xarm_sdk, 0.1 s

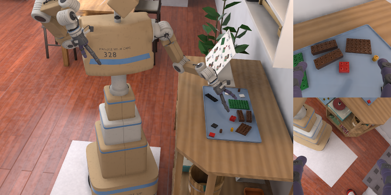R 370 -194 1287, 2 40 -92, 92 36 18, 126, tips 0 -74 146, 0 74 147. L 380 615 898, 51 53 -68, 72 -69 0, 126, tips 0 75 146, 0 -74 147. Base. Camera 1832 -320 2058, -79 22 -57, 25 97 2
right.set_servo_cartesian([370.1, -193.7, 1286.6, 168.8, -20.9, 115.5])
right.set_gripper_position(850)
right.move_thumb(0.0, -74.4, 146.1)
right.move_index(0.0, 73.6, 146.7)
left.set_servo_cartesian([379.8, 615.0, 897.8, -179.8, -47.5, 46.2])
left.set_gripper_position(850)
left.move_thumb(0.0, 74.5, 146.0)
left.move_index(0.0, -73.9, 146.6)
base.move(0.0, 0.0, 0.0)

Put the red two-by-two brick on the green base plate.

right.set_servo_cartesian([370.1, -193.8, 1286.6, 168.8, -20.9, 115.5])
left.set_servo_cartesian([380.3, 613.8, 897.9, -179.8, -47.5, 46.1])
left.move_thumb(0.0, 74.6, 146.0)
left.move_index(0.0, -74.1, 146.5)
base.move(0.1, -0.1, 0.0)
